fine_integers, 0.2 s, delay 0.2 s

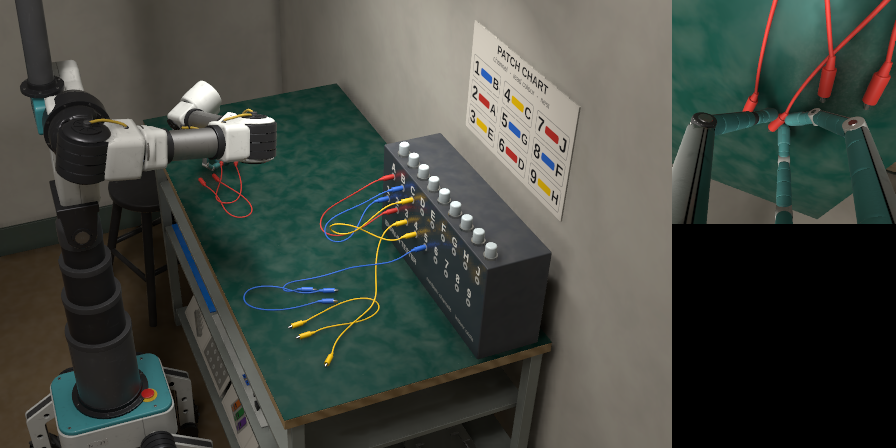R 418 342 10, 19 37 -91, -95 30 -8, 10, tips 0 -15 199, 5 5 196, -10 6 200. Base. Camera -79 -1931 1489, 28 76 -59, 94 -35 0
41761,34232,1024,-16340,22005,2672,952,0,-1483,19898,477,537,19643,-992,577,20007,0,0,0

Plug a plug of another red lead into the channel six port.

41780,34105,-451,-16393,22144,2673,471,0,430,19158,-1361,-773,18816,1550,-860,18716,14,4,6
